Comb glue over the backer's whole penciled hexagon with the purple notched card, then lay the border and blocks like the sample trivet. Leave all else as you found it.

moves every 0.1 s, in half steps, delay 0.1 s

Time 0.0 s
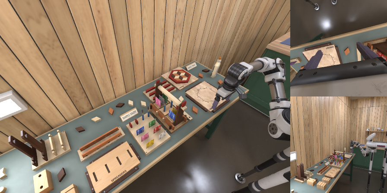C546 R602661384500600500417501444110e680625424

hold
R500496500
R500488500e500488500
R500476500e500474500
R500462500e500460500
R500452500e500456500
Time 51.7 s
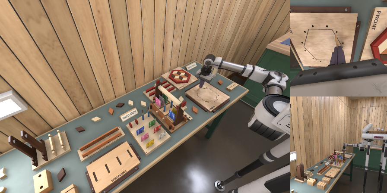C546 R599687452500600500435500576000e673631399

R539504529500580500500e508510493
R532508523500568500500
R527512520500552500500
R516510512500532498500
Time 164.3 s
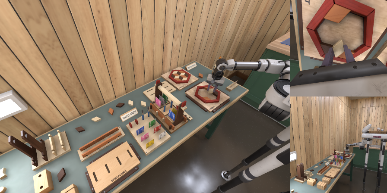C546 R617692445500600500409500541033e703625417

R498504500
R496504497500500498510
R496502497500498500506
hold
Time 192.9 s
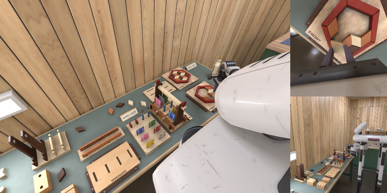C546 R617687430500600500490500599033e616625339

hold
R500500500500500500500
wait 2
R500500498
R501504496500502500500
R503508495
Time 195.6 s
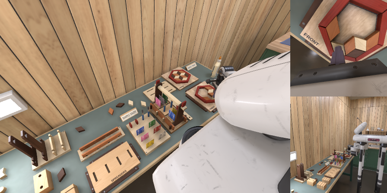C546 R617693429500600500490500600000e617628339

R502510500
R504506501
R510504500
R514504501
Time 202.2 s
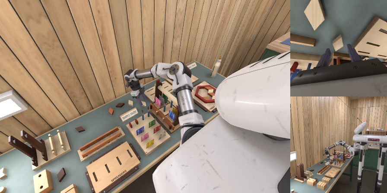C546 R485697421531594487538500592053e533602382

R502514500e505518505
R500504500
hold
R500500500500498500472
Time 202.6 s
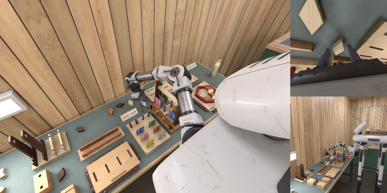C546 R485699421531594487538500592053e534605382

R500500500
hold
hold
hold
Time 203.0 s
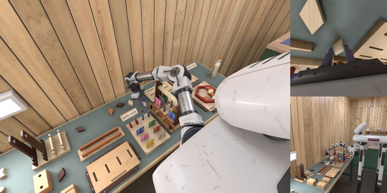C546 R485699421532594487538500593033e534605382

hold
R500498500
R500484500e510500500
R500466500500502500490e520500500
R500456500e524502501
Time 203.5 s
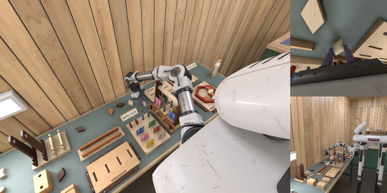C546 R485696421531594487538500593033e536605382

R502458500e522502501
R500472500e514504501
Re506500499
hold
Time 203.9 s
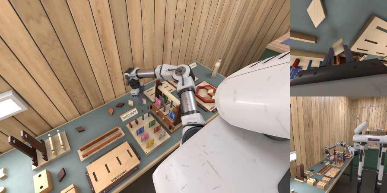C546 R485690421531594487538500592033e539605382

hold
R500500500
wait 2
R500484502500498500500
R501466506500496500500
R501436513500492500500
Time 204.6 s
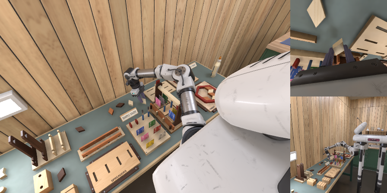C546 R485687422532594488537500593033e539603382

R505416517500486500500
R512388523500480500500
R521374529500476500500
R533368536500472500500
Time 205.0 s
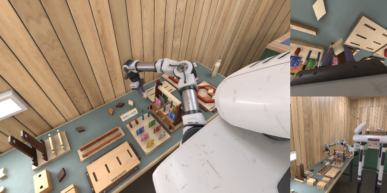C546 R487667426533594492525500597033e540594379

R549376541500468498500
R568386545500464498500e541468482
R584398546500464500500e553476482
R604420548498462500500e565484483
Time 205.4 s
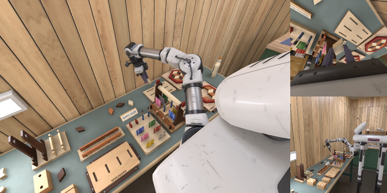C546 R497646434534594499505499600033e548586375

R616440549498460498500e573494483
R627464549500458498500e584500481
R631484548500458500500e589506476
R634502542500458500500e595522477
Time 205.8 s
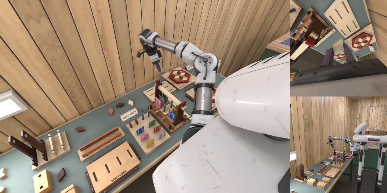C546 R524635445533594509474500596033e563586371

R635516540500456500500e595530475
R633530536500456498500e592530470
R632540534500458498500
R627552527500458500500
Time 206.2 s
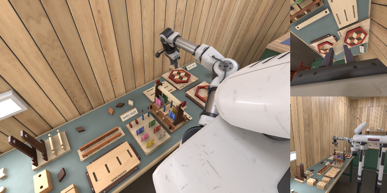C546 R547639451530594517450500586033e582592365

R626560524500458500500
R623568519500460500500
R617576516500462500500
R612584511500464498500
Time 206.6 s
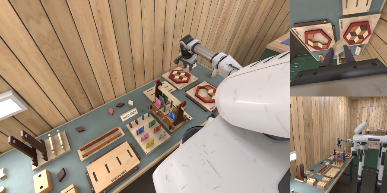C546 R572651456523594525428500569033e596600358

R605590504500466498500
R597598496500470500500
R588604490500474500500
R569600482500478500500
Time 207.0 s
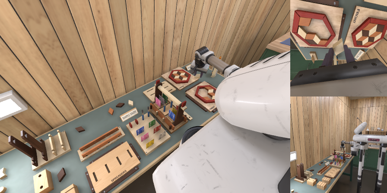C546 R592669457517594529414500551033e606612351

R546588477500482500500
R525568479
R511546486500496500500
R504524493
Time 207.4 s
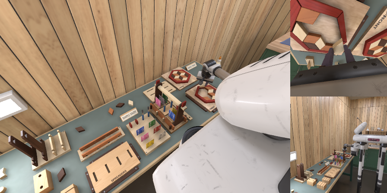C546 R601686453514594531409500542033e611619347

hold
hold
hold
R498502502
R496506501
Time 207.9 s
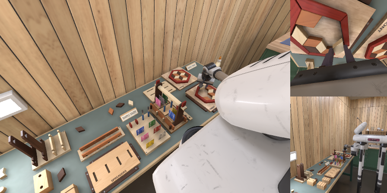C546 R601688453514594531409500542033e611620347

R496510499500498500500
R496512499
R498512500
R500512500
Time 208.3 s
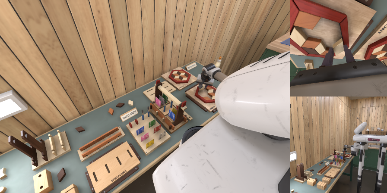C546 R600690453514594531409500541033e611621347

R500512502
R499512506
R496510507
R499506504
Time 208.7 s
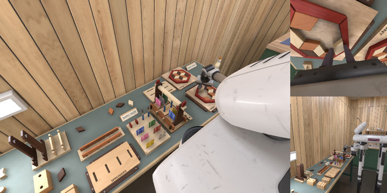C546 R600692453514594531409500541033e611622348

R500504498502500500510
R502502498502500500506
hold
hold
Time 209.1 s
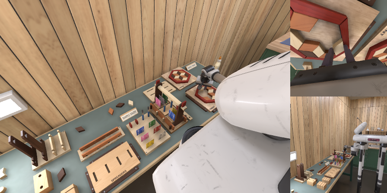C546 R600693453514594532409499541039e611622347

hold
hold
R500500498
R501498496
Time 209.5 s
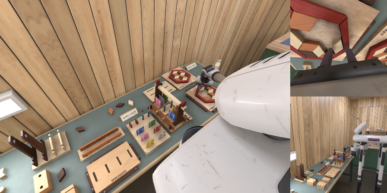C546 R600693453514594532409499541039e611622347

R503496495
hold
hold
R500500500500500500461
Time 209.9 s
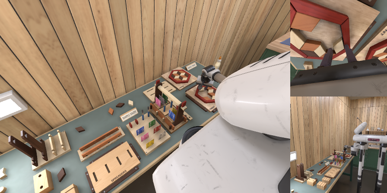C546 R600692452514594532409499541039e612622346

hold
hold
hold
hold
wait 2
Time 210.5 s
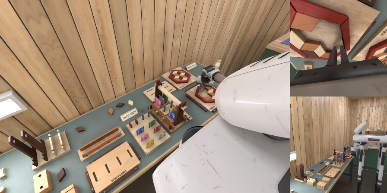C546 R600692452514594532409499541000e612622346

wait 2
R500504500
R500508500
R498510502
R496506507
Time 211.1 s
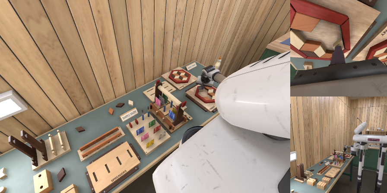C546 R600693452514594532409499541000e611622347

R494506511
R491506512
R492506509
hold
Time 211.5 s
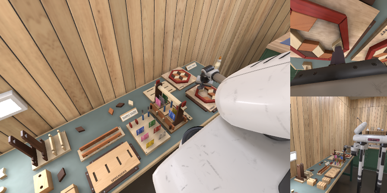C546 R600693454514594532409500541000e610623348

R497506504500500500500
hold
hold
R498490502
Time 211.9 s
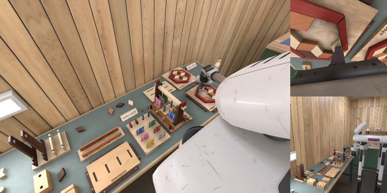C546 R599693454514594531409500541000e610623349

R498470502500500500540
R495436497500504500540
R490408490500508502540
R475382483498514502540
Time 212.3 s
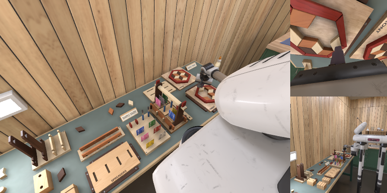C546 R598685454515594531410500543000e610616348

R463370472498518502540
R441370459498520502540
R427380448497522504536
R409396438495524503500e484436487
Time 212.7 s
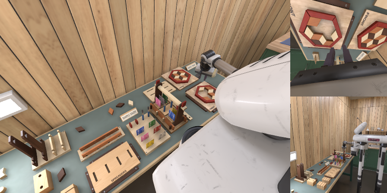C546 R590660448517594528415500553039e608601345

R400410430495526503500e489462494
R391426424495528503500e488474500
R386438421495528505500e488488510
R381450416495530505500e483486515
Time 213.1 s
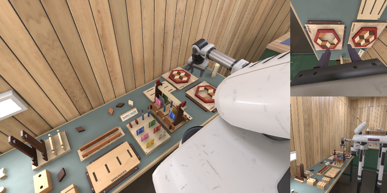C546 R570642433520595523426500568054e606594344

R377458415495530505500e475482521
R375466415495532505500e468480528
R371474412495532505500e464490537
R371480412494534507500e458498546
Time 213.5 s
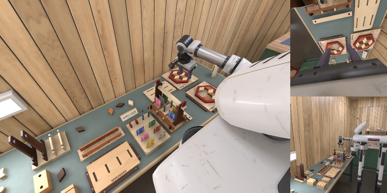C546 R543633414521597515445499583054e600591349

R371486412496534507500e449492547
R371492412496536507500e443488547
R369496411497536505500e433482547
R367500411496536507500
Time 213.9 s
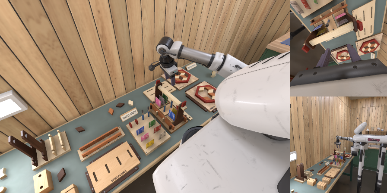C546 R518631396520598508466499594054e589588358

R367504411496536507500
R369508411498536508500e414476541
R369512411498536508500e406496550
R369516411498536508500e398520558
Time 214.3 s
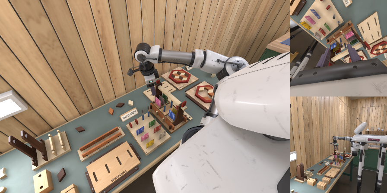C546 R496632381518598504487499599054e572584366

R369520411498536508500e391518551
R369522413498536508500e382522545
R371524414500536508500e379514532
R371528414500536508500e372528528
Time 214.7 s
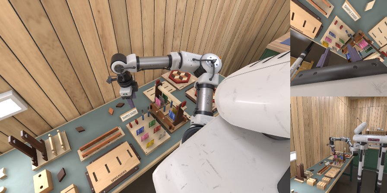C546 R471636363514599499512499599054e549588375

R373530414501536506500e370524518
R373534414501536506500e369516503
R374538417503534507500e368526495
R376542417503534507500e366530484
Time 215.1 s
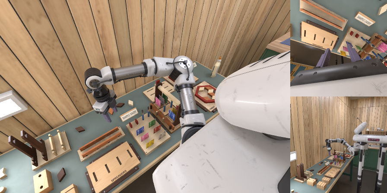C546 R446642346510599497536499593054e522592377

R376546419503532507500e373526473
R376548421503530507500
R377552421503530507500
R379558422503528507500
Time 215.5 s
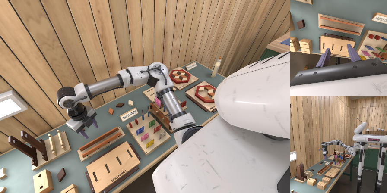C546 R419652327505600497557499582054e497596369

R381564424503528507500
R384570427503526505500
R390578430503524505500
R397590434503522505500
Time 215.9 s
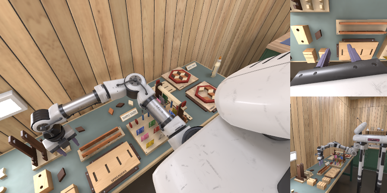C546 R399664313503600498569499572054e475603355

R406598442503520505500
R425600456503516505500
R448594473504514503500
R472574488
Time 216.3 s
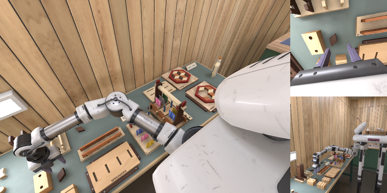C546 R381685301501600500579499562054e461614341

R486552497502504502500
R495526503
R500510502
hold
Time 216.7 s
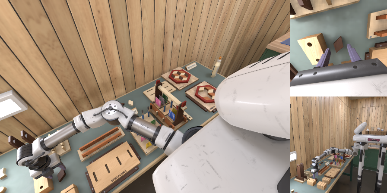C546 R379692301500600500580500560054e460618340

hold
R500500502
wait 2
R500508498
R501516496500498500500
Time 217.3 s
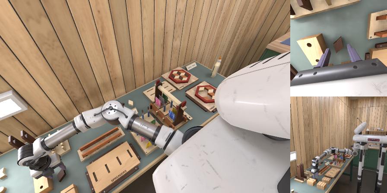C546 R379692301500600500580500560054e460618340

R501528496500496500500
R500534498500496500500
R500534498
R498524498500498500500
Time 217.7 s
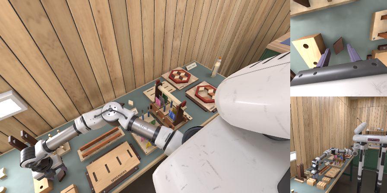C546 R380698300500600500578500562054e459621340

R498514500
hold
hold
R500498500500500500472
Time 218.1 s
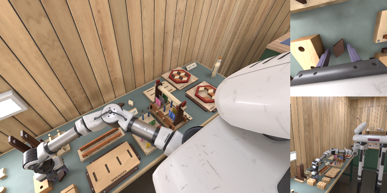C546 R379700300500600500578500563054e459623339

hold
hold
hold
hold
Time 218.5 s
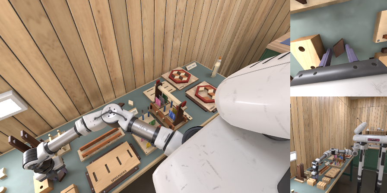C546 R379700300500600500578500563034e459622339

hold
R500498500
R500482500
R500466500500500500490
R500456500
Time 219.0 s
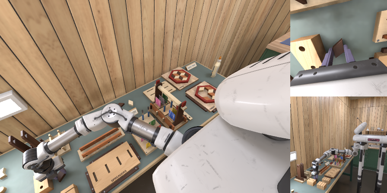C546 R379698300500600500578500563033e459621339

R502458498
R500472500
R500488500
hold
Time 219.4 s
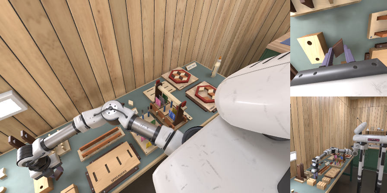C546 R379691300500600500578500563033e460618340

hold
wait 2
R502484500
R507466504
R520438510
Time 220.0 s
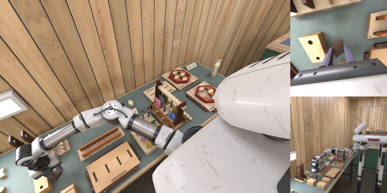C546 R380688300500600500578500563033e460616340

R537420520
R560406535
R582402548
R600406558498502500500
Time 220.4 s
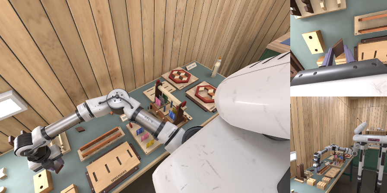C546 R391671307499600501578500563033e470604350

R610414562
R617426565e606474581
R619434568e610492578
R622440570e618492570
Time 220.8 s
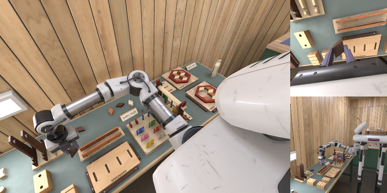C546 R416654321499600500579501562033e491597366

R624444573
R626446571
R626452571500502498500
R628456574
